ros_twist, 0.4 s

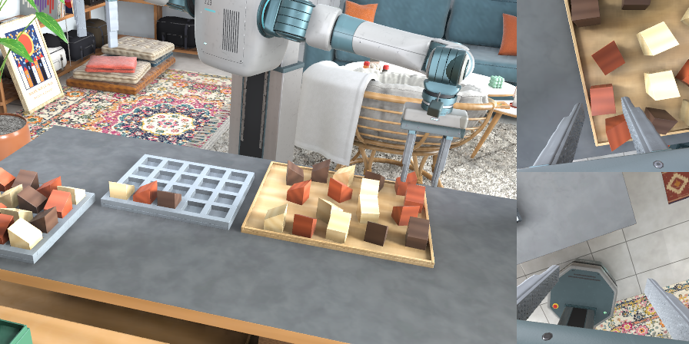R 514 -93 257, 0 0 -100, 0 -100 0, 128. L 284 767 86, 0 0 -100, 43 -90 0, 56. Base. Camera 1329 1114 620, -70 -54 -47, -64 77 7

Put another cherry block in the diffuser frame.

right_twist: {linear: {x: 0.000, y: 0.000, z: 0.000}, angular: {x: 0.00, y: 0.00, z: 0.00}}
right_gripper: {position: 0.128}
left_twist: {linear: {x: 0.001, y: -0.001, z: -0.090}, angular: {x: 0.00, y: 0.00, z: -0.04}}
left_gripper: {position: 0.056}
cmd_vel: {linear: {x: 0.000, y: 0.000}, angular: {z: 0.000}}
